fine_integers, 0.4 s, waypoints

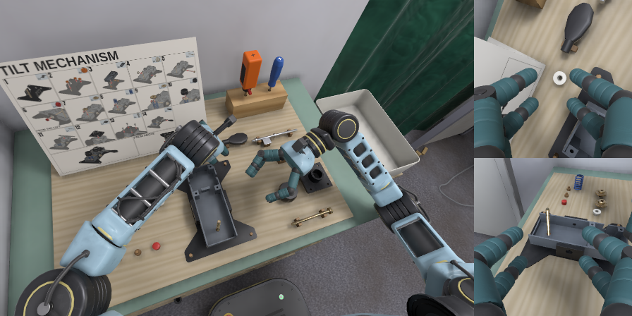R 430 -5 150, -23 87 -43, 97 26 0, 59, tips 19 -38 131, 19 37 131, -19 38 131, -19 -38 131. L 599 70 104, 47 -28 -84, -84 -42 -34, 32, tips 19 24 131, 19 -24 131, -19 -24 131, -19 24 131. Base. Camera 253 182 692, 42 -25 -87, -33 -94 11
42996,-535,14964,-12855,-16754,-8192,5929,1858,-3808,13077,1857,3741,13062,-1857,3790,13087,-1857,-3788,13123,59925,7049,10434,-24557,16738,-8844,3229,1856,2450,13075,1857,-2399,13118,-1857,-2441,13126,-1857,2398,13110,0,0,0

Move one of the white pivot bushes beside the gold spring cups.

42982,-534,14965,-12871,-16742,-8198,5959,1858,-3823,13078,1857,3762,13049,-1857,3824,13088,-1857,-3843,13106,62610,5755,9622,-29507,8849,-12116,3272,1856,2379,13110,1857,-2424,13147,-1857,-2488,13137,-1857,2502,13140,-5,-13,1
